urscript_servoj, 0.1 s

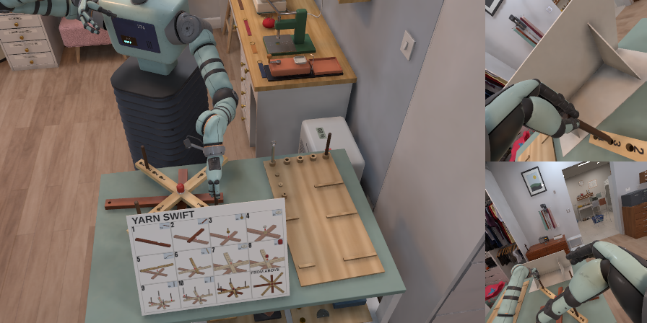R joints 109 56 -48 132 -135 73 -60, 342 72 499, -2 91 -42, 100 4 4, 81, tips 13 -10 103, 18 89 104, 3 90 105. L joints 46 47 10 68 47 -88 42, 622 552 177, 13 9 -99, -86 -48 -15, 1, tips 13 -30 104, 20 -40 105, 5 -48 106. Torso joints 253. Base. Camera 1385 941 1185, -65 -26 -72, -36 93 -1
servoj([1.8988, 0.9820, -0.8406, 2.3040, -2.3535, 1.2780, -1.0527]) # right
rq_move(0) # right
set_thumb([0.013, -0.010, 0.103]) # right
set_index([0.018, 0.089, 0.104]) # right
set_middle([0.003, 0.090, 0.105]) # right
servoj([0.8050, 0.8237, 0.1787, 1.1906, 0.8211, -1.5419, 0.7350]) # left
rq_move(251) # left
set_thumb([0.013, -0.030, 0.104]) # left
set_index([0.020, -0.040, 0.105]) # left
set_middle([0.005, -0.048, 0.106]) # left
set_torso([0.253])
set_base([0.000, 0.000, 0.0000])

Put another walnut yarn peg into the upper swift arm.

servoj([0.7985, 0.8243, 0.1799, 1.1872, 0.8203, -1.5304, 0.7284]) # left
rq_move(255) # left
set_thumb([0.013, -0.038, 0.101]) # left
set_index([0.020, -0.039, 0.104]) # left
set_middle([0.004, -0.040, 0.102]) # left
set_base([0.000, 0.000, 0.0001])
